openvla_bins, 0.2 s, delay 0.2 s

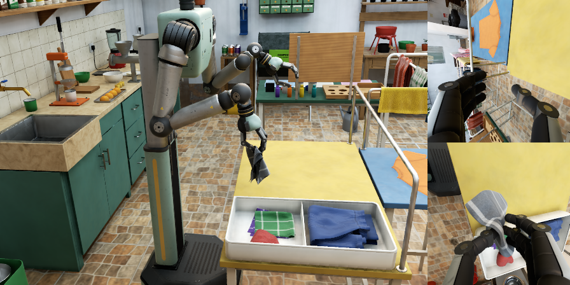R 167 26 1628, 27 91 31, 95 -19 -26, 0, tips 0 -7 144, 23 20 147, 0 11 147, -23 20 146. L 385 -310 2026, 79 61 7, -58 71 41, 45, tips 0 32 145, 23 -31 147, 0 -31 146, -23 -31 147. Base. Camera 869, -4 -93 -37

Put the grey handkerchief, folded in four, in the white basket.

128 129 127 129 128 128 0 128 128 128 128 128 128 128 128 128 128 128 128 127 128 125 128 128 128 91 128 128 128 128 128 128 128 128 128 128 128 128 128 85 127
